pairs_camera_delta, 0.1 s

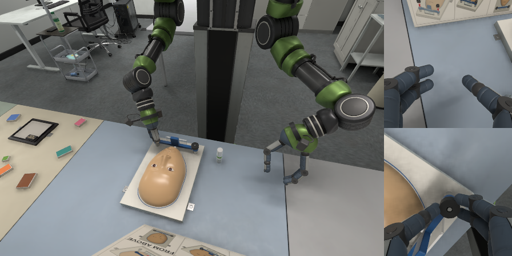R -146 39 740, 5 69 73, -40 -65 64, 19, tips 0 -18 144, 12 17 146, -12 18 146. L 248 130 535, -36 89 29, -81 -45 38, 40, tips 0 29 146, 12 -28 146, -12 -28 147. Base. Camera 1425, -5 -69 -72

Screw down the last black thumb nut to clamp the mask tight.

R: position x=+0 y=-1 z=+0 rotation rx=+0.0 ry=-0.7 rz=-0.9 grip=-15 thumb thumb_x=+0 thumb_y=+29 thumb_z=-16 index index_x=+0 index_y=-24 index_z=-11 middle middle_x=+0 middle_y=-24 middle_z=-11 | L: position x=+0 y=+0 z=+0 grip=+1 thumb thumb_x=+0 thumb_y=+0 thumb_z=+0 index index_x=+0 index_y=+0 index_z=+0 middle middle_x=+0 middle_y=+0 middle_z=+0 | base forward=+0 left=+0 turn_left=+0.0
